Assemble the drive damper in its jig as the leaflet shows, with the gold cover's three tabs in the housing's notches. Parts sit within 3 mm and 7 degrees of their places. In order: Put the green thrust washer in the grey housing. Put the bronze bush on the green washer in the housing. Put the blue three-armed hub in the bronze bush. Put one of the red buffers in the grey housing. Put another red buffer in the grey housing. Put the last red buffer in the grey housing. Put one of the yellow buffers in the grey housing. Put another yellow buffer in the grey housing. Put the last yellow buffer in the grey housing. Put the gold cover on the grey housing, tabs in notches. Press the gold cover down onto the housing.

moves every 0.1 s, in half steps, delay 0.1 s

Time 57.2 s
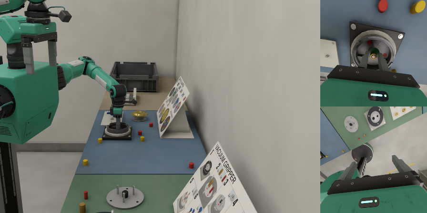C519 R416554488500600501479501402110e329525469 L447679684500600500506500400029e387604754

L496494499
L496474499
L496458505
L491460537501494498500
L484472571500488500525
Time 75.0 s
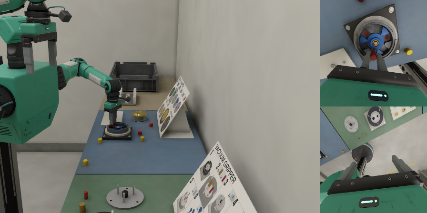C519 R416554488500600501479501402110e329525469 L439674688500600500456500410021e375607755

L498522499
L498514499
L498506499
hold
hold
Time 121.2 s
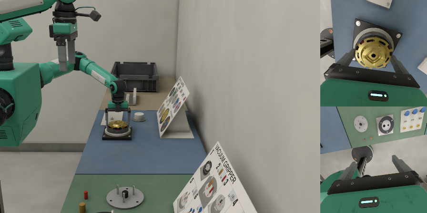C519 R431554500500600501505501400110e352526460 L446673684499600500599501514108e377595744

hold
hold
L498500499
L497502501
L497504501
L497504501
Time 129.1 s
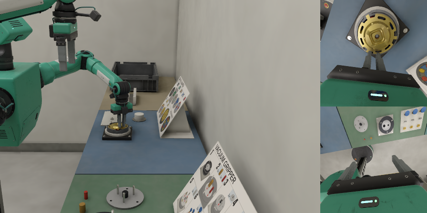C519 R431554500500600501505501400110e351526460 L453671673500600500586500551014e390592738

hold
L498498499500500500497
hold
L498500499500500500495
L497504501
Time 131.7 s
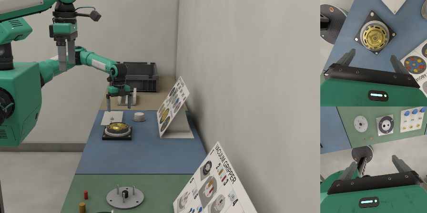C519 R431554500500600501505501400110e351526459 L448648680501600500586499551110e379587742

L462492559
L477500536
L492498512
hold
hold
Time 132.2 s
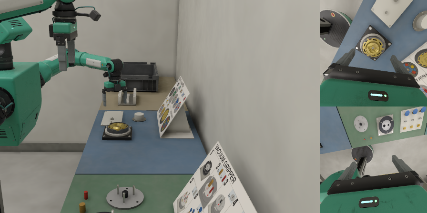C519 R431554501500600501505501400110e352526460 L442645691501600500586499551110e366591747

hold
hold
hold
hold
hold
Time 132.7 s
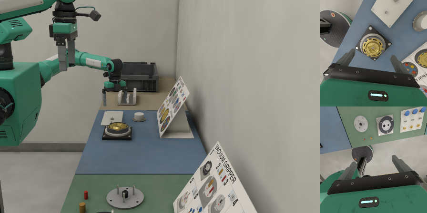C519 R431554501500600501505501400110e352526460 L442645691501600500586499551110e366590747

hold
hold
hold
hold
hold
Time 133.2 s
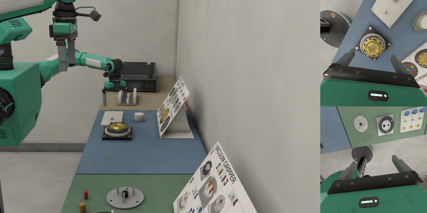C519 R431554501500600501505501400110e352526460 L442645691501600500586499551110e366590747

done
